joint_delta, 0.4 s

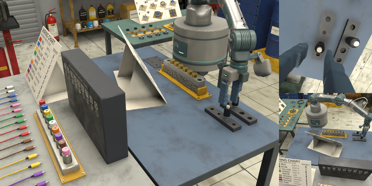R joints -63 72 40 0 69 -27, 378 679 108, -1 -1 -100, -100 0 1, 42. Torso joints 305. Base. Camera 1175 1394 726, -40 -77 -50, -88 47 -2

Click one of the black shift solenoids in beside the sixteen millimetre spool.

R500528492500479500500 B500500500
